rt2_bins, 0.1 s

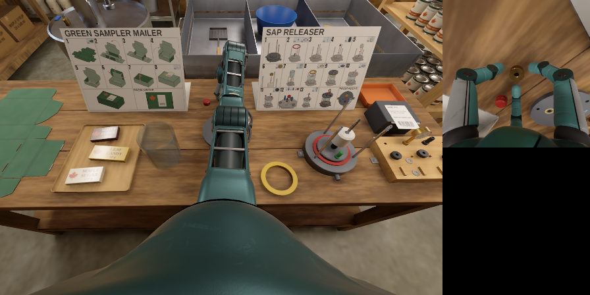R 733 -8 22, 0 0 -100, -97 -24 0, 50, tips 0 -34 152, 29 17 152, -29 17 152. Base. Head 1 57. Camera 100 2 581, 54 1 -84, 3 -100 0

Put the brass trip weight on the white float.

0 128 128 128 128 128 128 168 128 128 128 128 128 128 128 128 128 128 128 128 128 128
